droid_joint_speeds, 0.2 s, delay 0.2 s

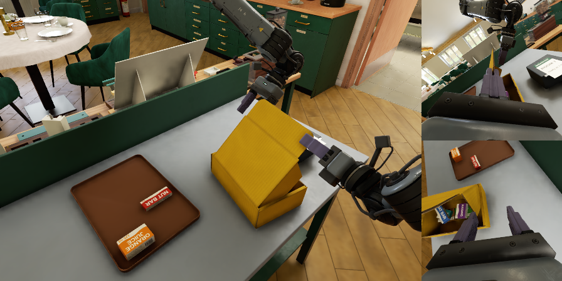R joints 52 9 -131 102 -39 -89 -9, 274 -41 160, 69 1 -72, -3 -100 -4, 65. L joints 12 46 -50 64 -70 62 113, 287 214 231, 1 -100 0, -73 0 -69, 2. Torso joints 774. Base. Camera 735 526 628, -38 -68 -63, -87 49 0

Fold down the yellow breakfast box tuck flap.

[0.03, 0.20, 0.15, 0.24, 0.18, 0.02, 0.24, 0.31, 0.04, 0.02, -0.24, -0.02, 0.20, 0.13, -0.52, 0.94, 0.000, 0.000, 0.000, 0.00]
